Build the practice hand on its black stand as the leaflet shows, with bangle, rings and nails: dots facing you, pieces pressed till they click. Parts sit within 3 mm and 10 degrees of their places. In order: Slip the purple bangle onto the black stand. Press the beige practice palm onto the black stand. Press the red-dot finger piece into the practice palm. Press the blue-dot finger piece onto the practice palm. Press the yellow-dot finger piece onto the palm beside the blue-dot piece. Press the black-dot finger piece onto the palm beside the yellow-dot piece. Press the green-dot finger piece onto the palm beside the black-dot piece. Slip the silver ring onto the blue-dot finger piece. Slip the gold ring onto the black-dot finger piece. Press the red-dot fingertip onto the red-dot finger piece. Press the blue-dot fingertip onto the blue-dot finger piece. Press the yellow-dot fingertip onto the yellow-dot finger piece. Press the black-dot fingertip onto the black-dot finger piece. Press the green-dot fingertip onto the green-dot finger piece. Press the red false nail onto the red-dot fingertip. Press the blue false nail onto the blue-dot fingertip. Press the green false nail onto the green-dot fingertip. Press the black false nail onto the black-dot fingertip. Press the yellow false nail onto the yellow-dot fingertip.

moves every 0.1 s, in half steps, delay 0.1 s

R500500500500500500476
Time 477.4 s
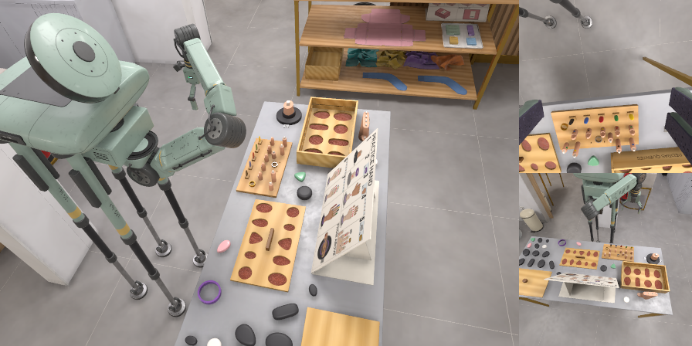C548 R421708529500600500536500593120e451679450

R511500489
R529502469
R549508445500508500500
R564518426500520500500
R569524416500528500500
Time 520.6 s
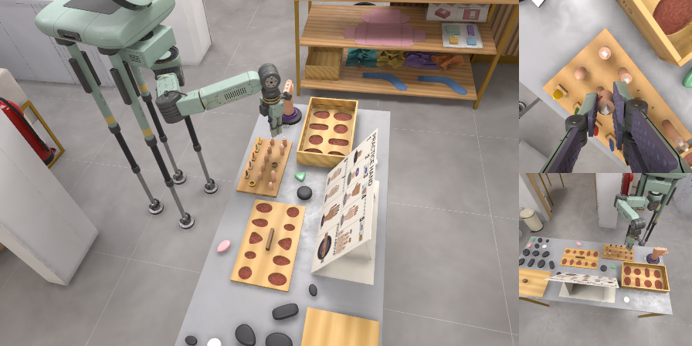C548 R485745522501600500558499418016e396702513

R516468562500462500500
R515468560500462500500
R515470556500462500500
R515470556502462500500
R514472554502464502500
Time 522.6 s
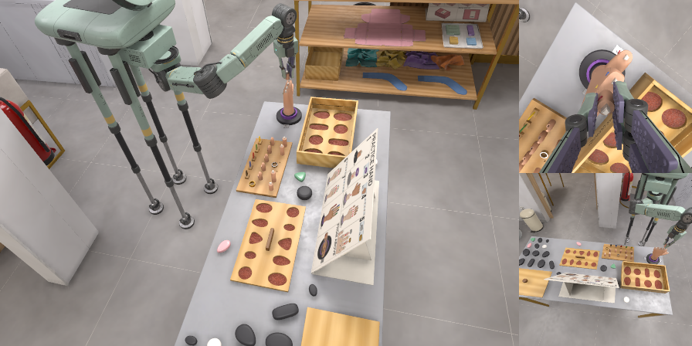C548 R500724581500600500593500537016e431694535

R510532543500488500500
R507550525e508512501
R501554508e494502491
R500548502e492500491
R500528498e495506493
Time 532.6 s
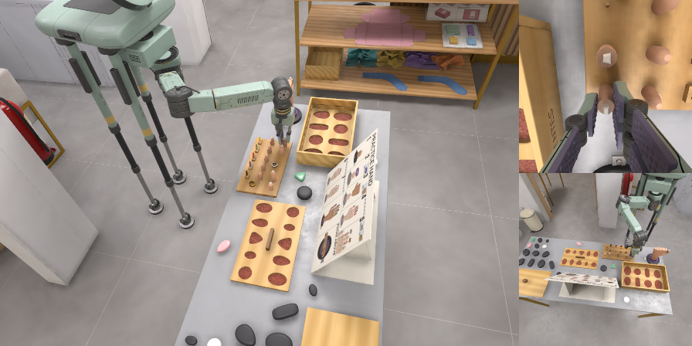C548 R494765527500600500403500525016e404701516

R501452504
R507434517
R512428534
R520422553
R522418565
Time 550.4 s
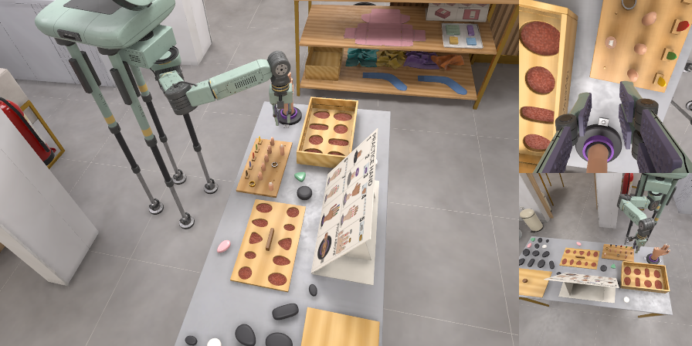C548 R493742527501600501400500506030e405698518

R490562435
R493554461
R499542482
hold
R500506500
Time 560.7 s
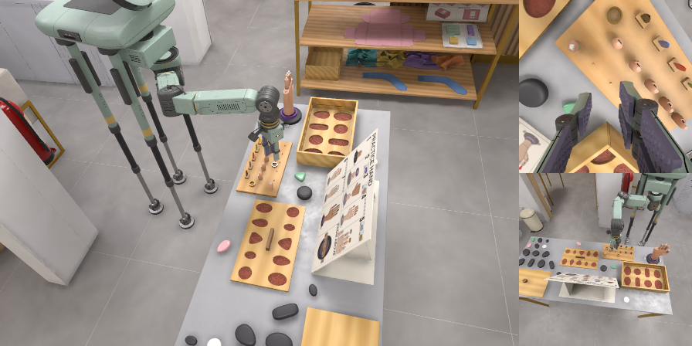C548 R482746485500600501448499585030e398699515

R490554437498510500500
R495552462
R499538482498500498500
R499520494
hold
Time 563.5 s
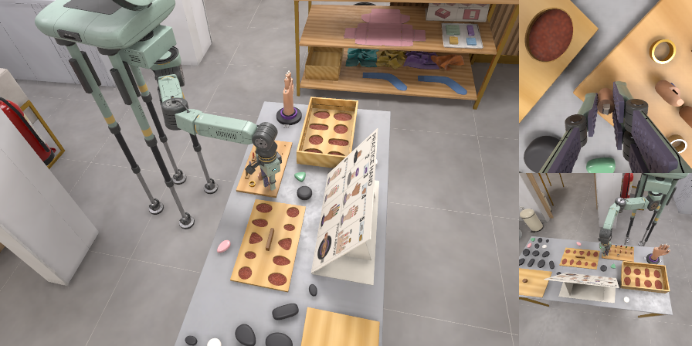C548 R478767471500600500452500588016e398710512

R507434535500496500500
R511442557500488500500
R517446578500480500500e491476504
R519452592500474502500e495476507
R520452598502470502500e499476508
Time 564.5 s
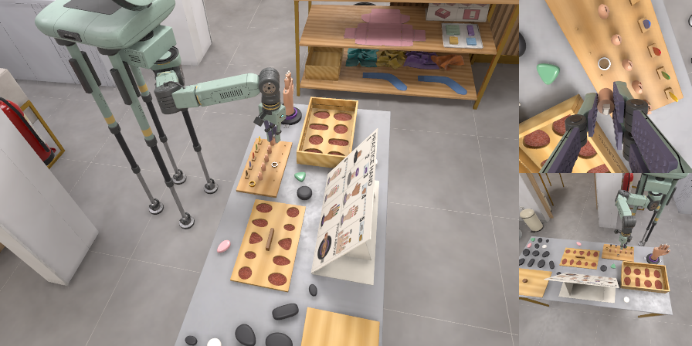C548 R485740504501600499426501567016e396694516

R519452594502464502500
R520452598502462500500
R520452596500464500500
R518452596500466500500
R520450596500466500500
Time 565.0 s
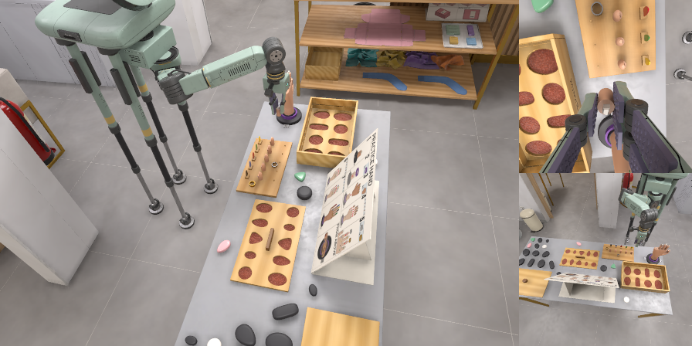C548 R490726532501600500407501537016e403688521

R520452596502468500500
R519452594502470500500
R516458588500474500500
R515466581500478500500
R512492567e533498522
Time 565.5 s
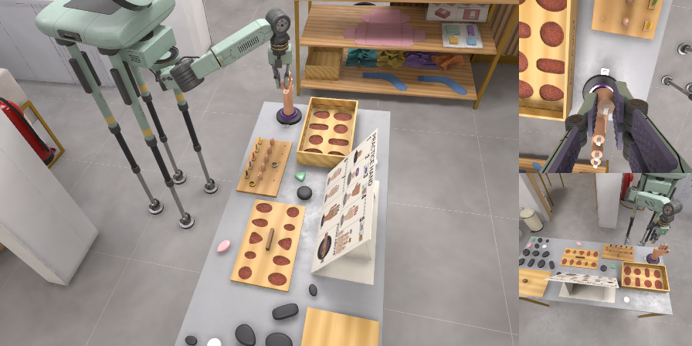C548 R495714556501600500400501510016e413682530

R511520549500496500500
R507544527
R502556512
R500556502502500500500
R500548500
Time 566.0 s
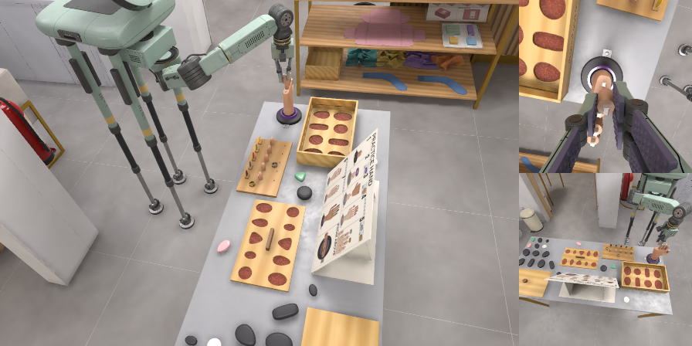C548 R497719567500600499400500504016e418683532

R500526500
R500510500
hold
hold
R504500499
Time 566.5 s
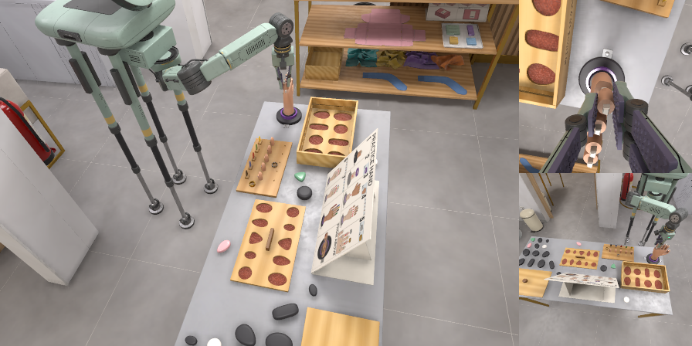C548 R497726567501600500400501504016e418686530

R506502499
R504504499
R502506500
R500510500
R500514500
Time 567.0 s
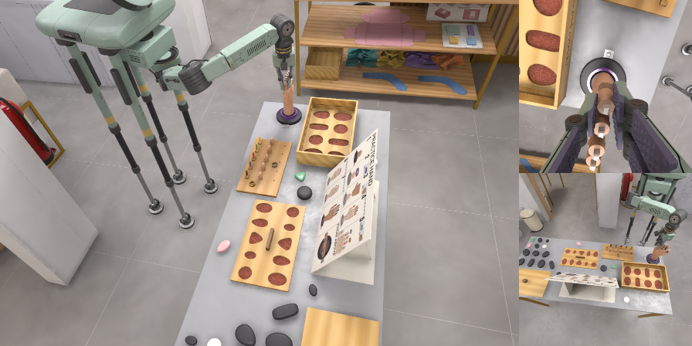C548 R498727567501600500400501504016e418687530

R500518500
R500520500
R500520500
R500522498
hold
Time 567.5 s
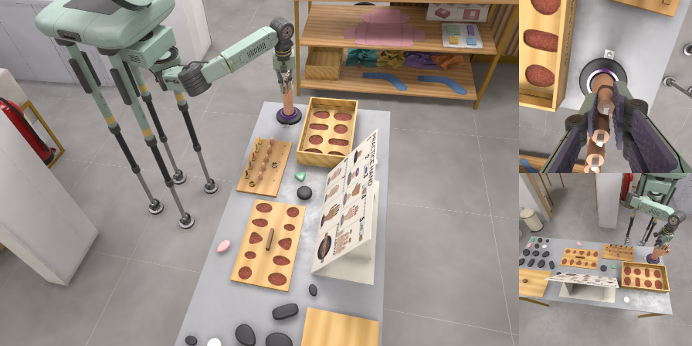C548 R498730567501600500400501504016e418688529

hold
R502514498
R502506498
R500500498
R500496498
hold
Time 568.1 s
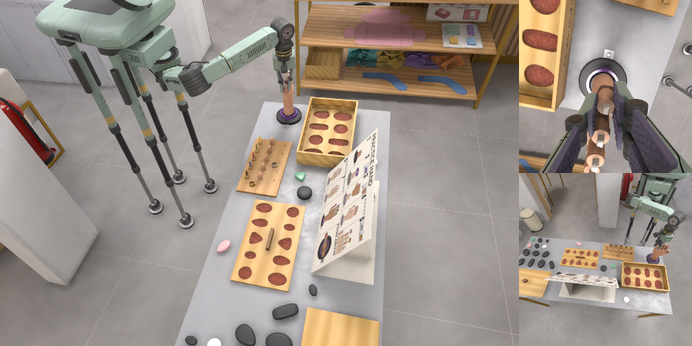C548 R498730567501600500400501504016e418688529

hold
R500500500500500500500
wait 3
R500500500500500500510
R500500500500500500508
hold
hold
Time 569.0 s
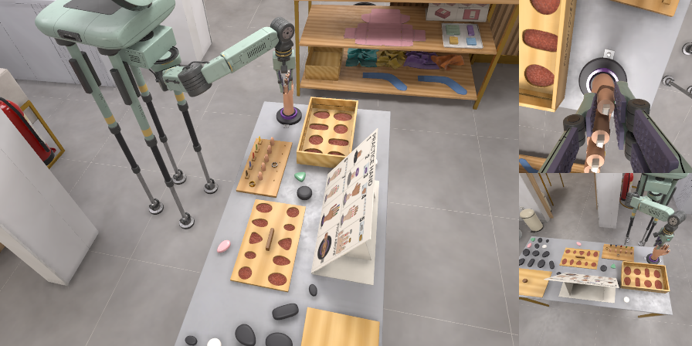C548 R498730567501600500400501504022e418688529

R500492500
R500472500
R500450500
R498440498
R498444488500502500500
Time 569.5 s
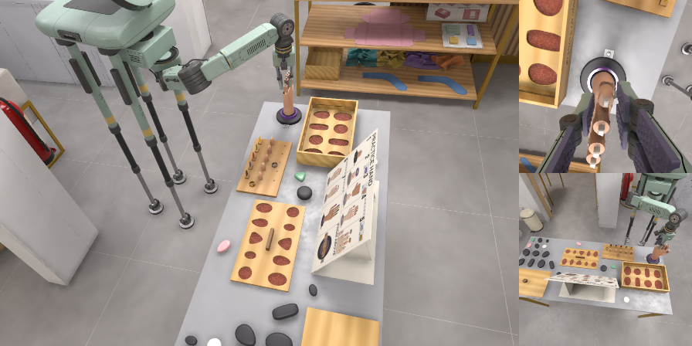C548 R498726567501600500400501504024e418685530

R493458471500506502500
R489478453500510502506
R486506437500514500500
R485532428500518500500
R481550418500524500500
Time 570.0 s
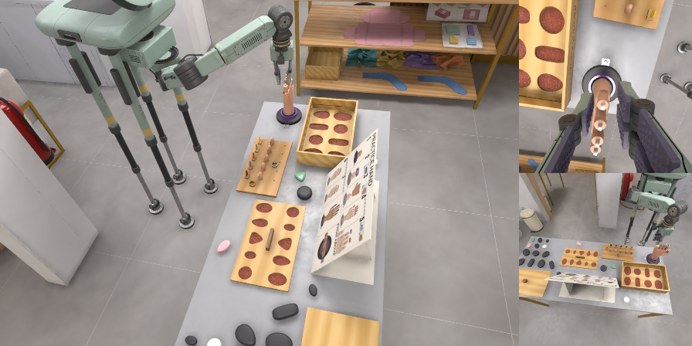C548 R496716558500600501401500511028e414682530

R480556414498528500500
R479560408498530500500
R479558410500530500500e461532467
R479558410500532500500e462534468
R479558410500532500500
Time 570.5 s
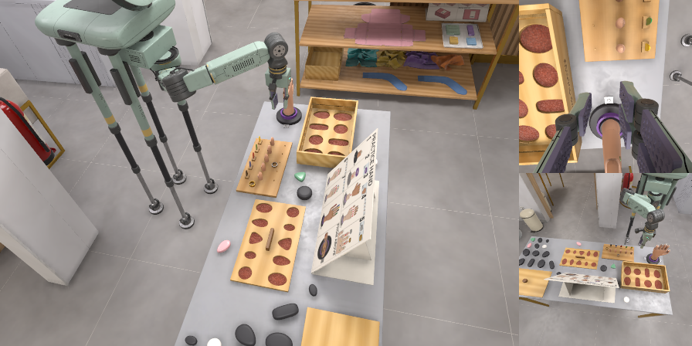C548 R491730536500600500406500534030e404689521

R479558410500530500500
R479558410500530500500
R479558410498528500500
R480558414498524500500
R482560424498516498500
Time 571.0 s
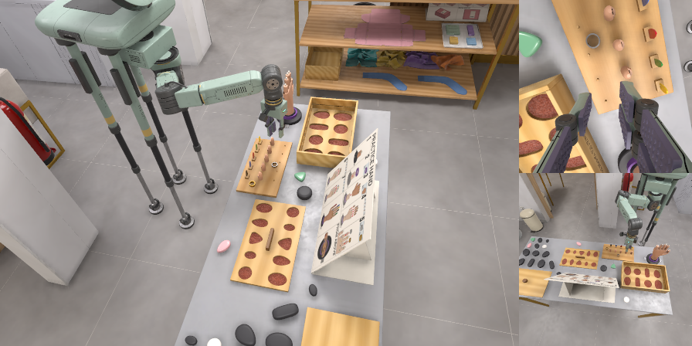C548 R486745513500600501419500558030e396696515

R487558441500510498500
R493550465
R497538484
R499520496
hold
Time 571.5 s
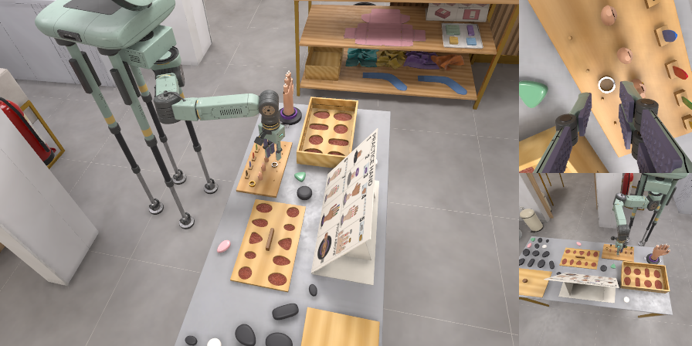C548 R483759500501600501424500565030e393703512

hold
R498514502
R496530503
R496540501
R498540500
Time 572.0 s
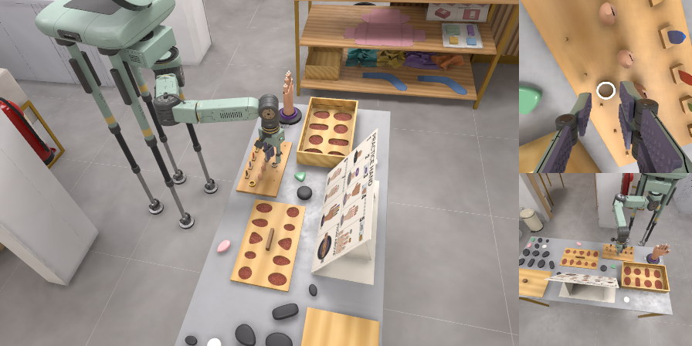C548 R482764500501600500424500565030e392705512

R500536500
R500532500
R500520500
hold
hold
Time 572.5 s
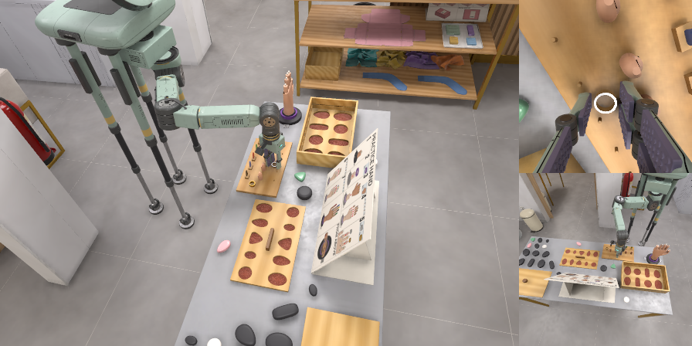C548 R482771500501600500424500565030e392709511

R500498502500500500489
hold
hold
hold
hold
hold
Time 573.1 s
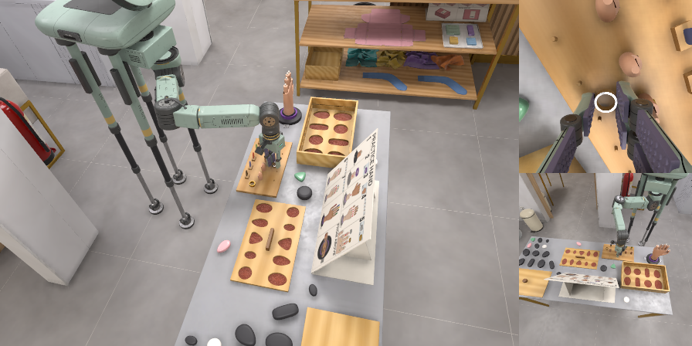C548 R482771500501600500424500565023e392709511

R500500500500500500494
hold
hold
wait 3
R500478500
R500456500
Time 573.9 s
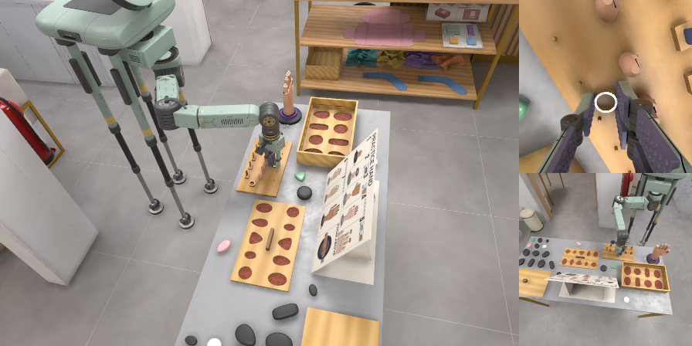C548 R482771500501600500424500565022e392709511

R500438500
R500436502
R503434514
R508434531500498500500
R513438557500494502500e512476512
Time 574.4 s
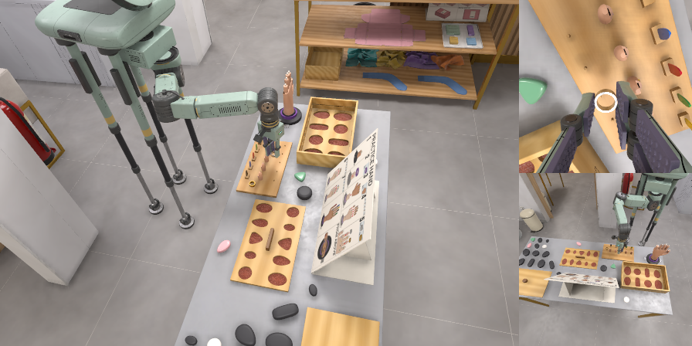C548 R482755502501600500424501565022e392702513

R518444576500490502500e521474514
R520448588500486500500e523472516
R521446592500484500500
R521446592500484500500
R521446594500484502500
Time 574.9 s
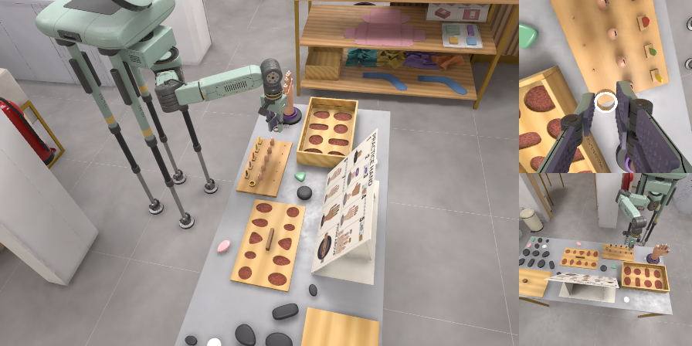C548 R486741520501600500418501558022e397694516

R521446594500482500500
R523448591502482500500
R521446594502482500500
R521446594500482500500
R521448594500482500500
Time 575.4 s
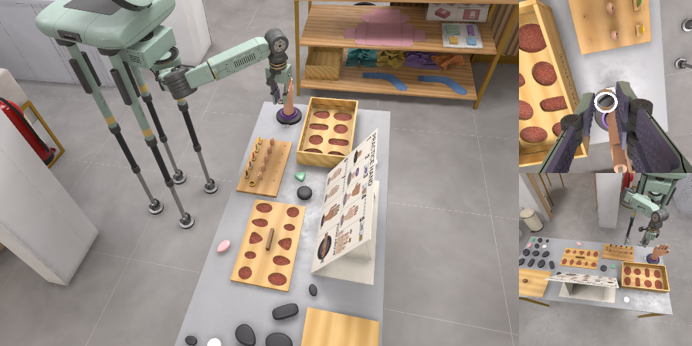C548 R493726547501600500410501543022e406686524

R521450594500482500500
R524454595502482500500
R524460595500482500500e551486543
R521464592500486500500e554496541
R519474580500488500500e553510535
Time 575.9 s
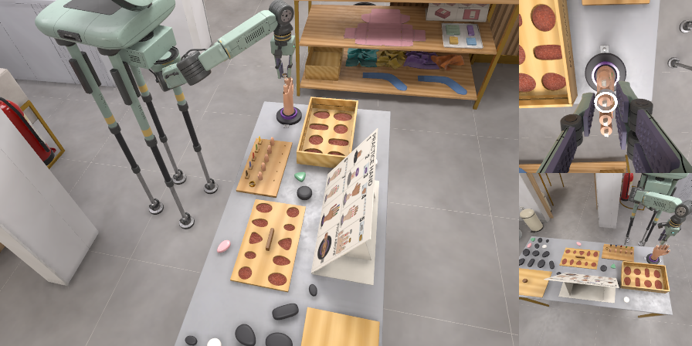C548 R499714571500600500404501528022e418680535

R516496566e543516525
R513518550
R507534527
R502538512
R500526502
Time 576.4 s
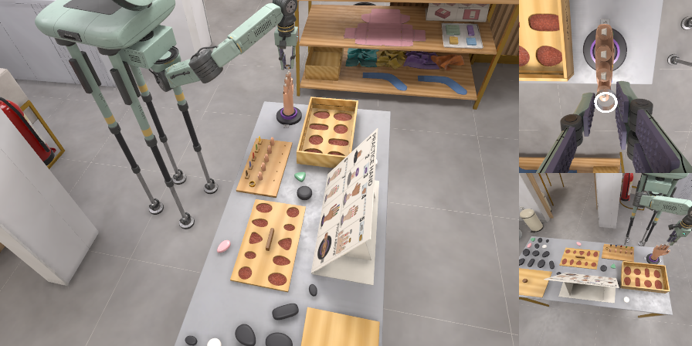C548 R502715585500600499403500524022e428682540

R500508500
hold
hold
R502508500
R506516499
R506522499
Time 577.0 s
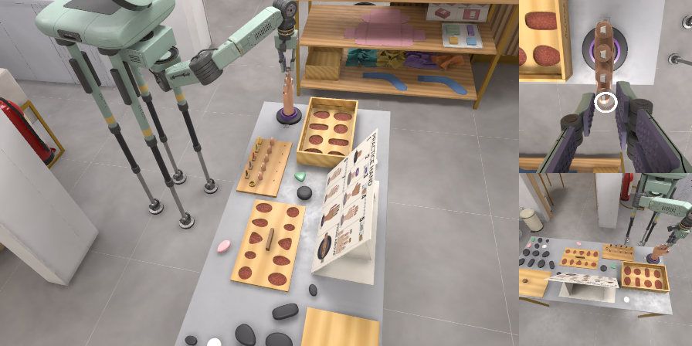C548 R502719585501600500403501524022e428684539

R502526500
R500536500
R500546500
R500548500
R500542500
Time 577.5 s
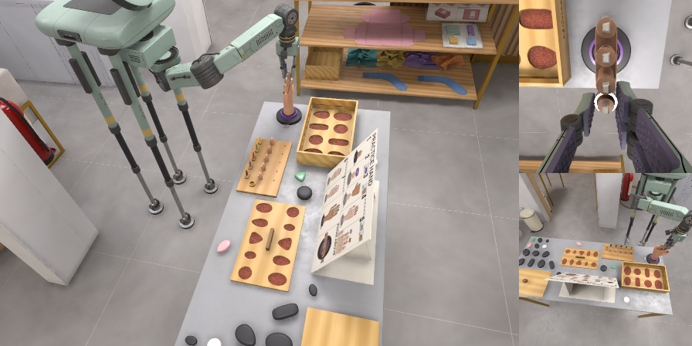C548 R502727585500600500403500524022e428687537

R500526500
hold
hold
R500502500500498500510
hold
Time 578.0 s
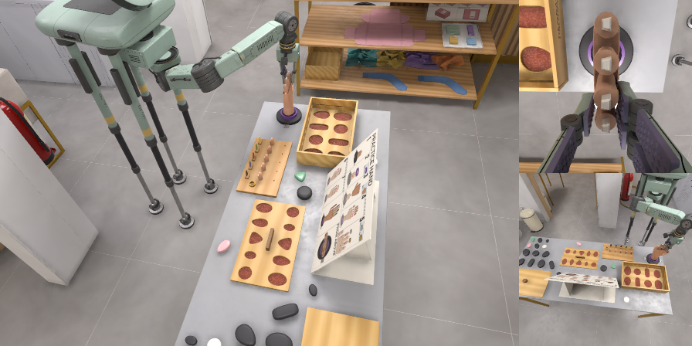C548 R502733585501600500403501524022e428689536

R500500500
hold
R500486500
R500464500
R500442502
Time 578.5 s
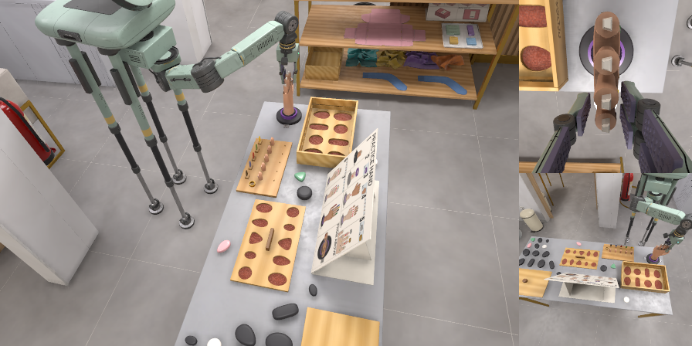C548 R502732585500600500403501523033e428689536

R500432500
R497434494e499478514
R492438481
R485460462500500500503
R477488443
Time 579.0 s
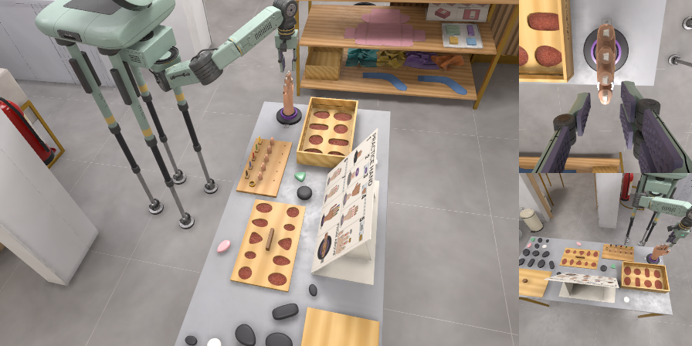C548 R502716583501600500403501523033e427683539

R470514424500498500500
R467530409500496502500
R463538399500496502500
R460542395500496500500
R459542398500496500500e438538449
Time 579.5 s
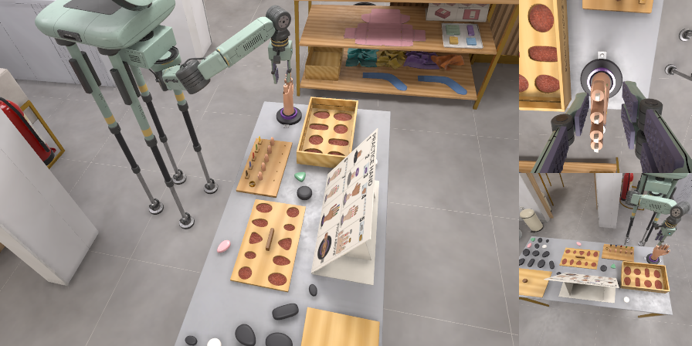C548 R494719563500600500402500521036e415686528

R461542399500496500500
R461544397500494502500
R461544397498494500500
R461544397498494500500
R461542399
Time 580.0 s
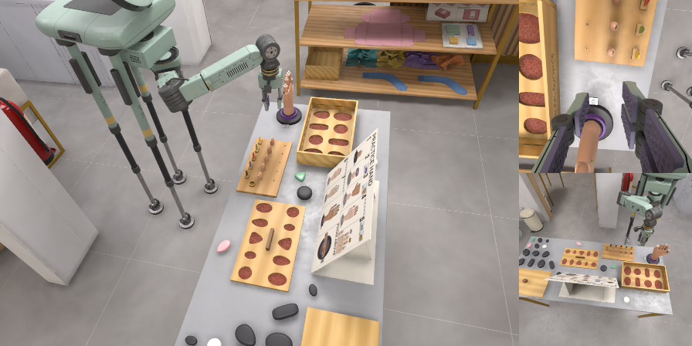C548 R484731536501600500401501516036e399695517

R461544397500496502500
R461542399500494500500e451508487
R461542397498494500500e449506489
R459542398498496500500
R461544397500496500500
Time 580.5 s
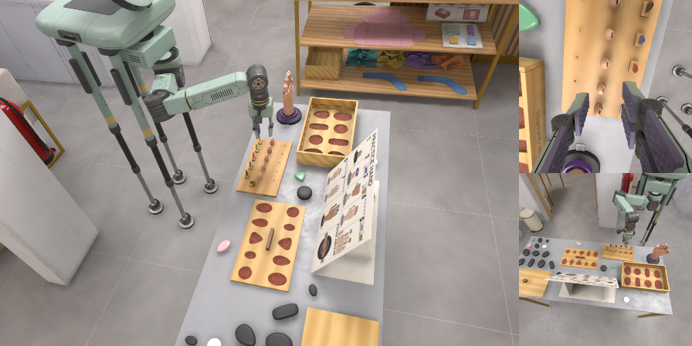C548 R473742510500600500401500512036e385700512

R461544397500496500500
R462544403498496500500
R465544409
R472546426
R483542450
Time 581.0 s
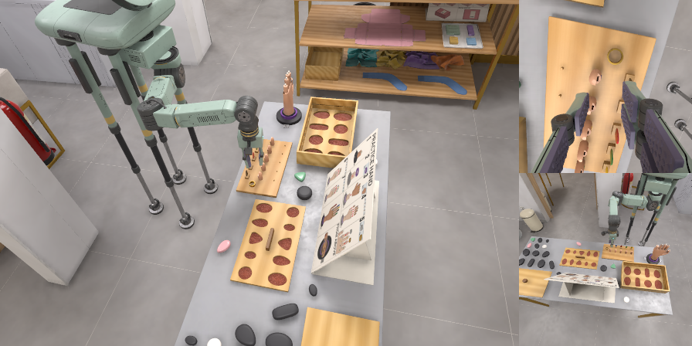C548 R463753484500600500400500508036e378707509

R491532475
R496516491
hold
hold
hold
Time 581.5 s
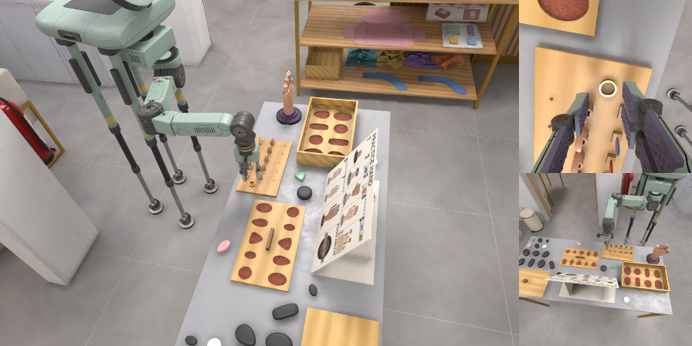C548 R461760477500600500400500508036e377711508

R498514502
R496528503
R496540501
R498540500
R500536500
